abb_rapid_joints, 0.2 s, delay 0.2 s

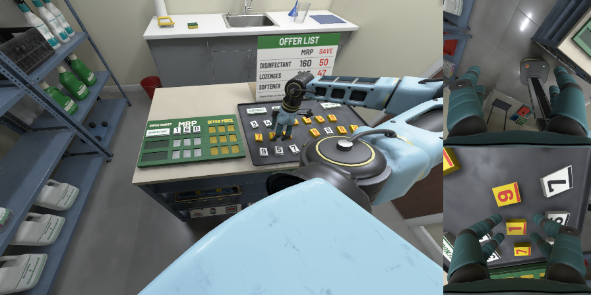R joints 68 115 -86 118 -90 72 49, 277 -509 44, -1 0 -100, -70 72 0, 47, tips 19 -31 131, 19 31 131, -19 31 131, -19 -31 130. L joints 133 52 -116 94 -64 97 -52, 472 272 277, 0 0 -100, 0 -100 0, 112, tips 19 66 131, 19 -66 131, -19 -66 131, -19 66 131. Torso joints 718. Base. Head -40 54. Camera 108 -48 528, 45 -37 -81, -64 -77 0
T_ROB_R: MoveAbsJ [67.9,115.1,-86.1,118.2,-89.7,71.6,49.1], vmax, fine, tool0;
T_ROB_R: g_MoveTo 46.6;
T_ROB_R: Set_thumb [18.6,-31.4,130.9];
T_ROB_R: Set_index [18.6,31.4,130.7];
T_ROB_R: Set_middle [-18.6,31.1,131.1];
T_ROB_R: Set_ring [-18.6,-30.8,130.5];
T_ROB_L: MoveAbsJ [133.2,51.6,-116.5,93.6,-64.0,97.4,-52.4], vmax, fine, tool0;
T_ROB_L: g_MoveTo 111.7;
T_ROB_L: Set_thumb [18.6,66.1,131.0];
T_ROB_L: Set_index [18.6,-66.1,131.0];
T_ROB_L: Set_middle [-18.6,-66.1,131.0];
T_ROB_L: Set_ring [-18.6,66.1,131.0];
Set_torso [718.0];
Set_base [0.0,0.0,0.0];
Set_head [-40.0,54.3];

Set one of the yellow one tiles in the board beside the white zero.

T_ROB_R: MoveAbsJ [67.4,114.6,-87.0,117.5,-90.1,70.3,49.0], vmax, fine, tool0;
T_ROB_R: g_MoveTo 47.1;
T_ROB_R: Set_thumb [18.6,-30.8,130.9];
T_ROB_R: Set_index [18.6,31.7,130.7];
T_ROB_R: Set_middle [-18.6,31.0,131.1];
T_ROB_R: Set_ring [-18.6,-31.1,130.5];
Set_base [-0.1,-0.1,0.0];
